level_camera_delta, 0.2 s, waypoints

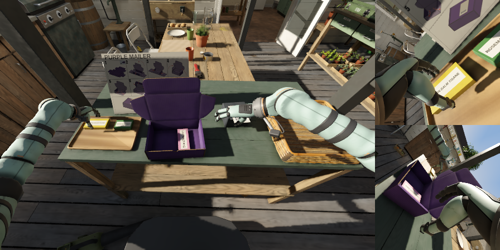R 149 408 347, -21 93 29, -95 -26 14, 64, tips 13 1 104, 18 77 105, 4 78 105. L -463 538 460, 0 100 1, 1 1 -100, 66, tips 13 0 105, 18 -78 106, 3 -79 106. Base. Head 0 45. Camera 579, 0 78 63, 100 0 0

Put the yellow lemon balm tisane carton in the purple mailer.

R500500500500500500499t500500500i500501500m500500500 L499515500500500500497t500498500i500501500m500502499 B500500500 E501500
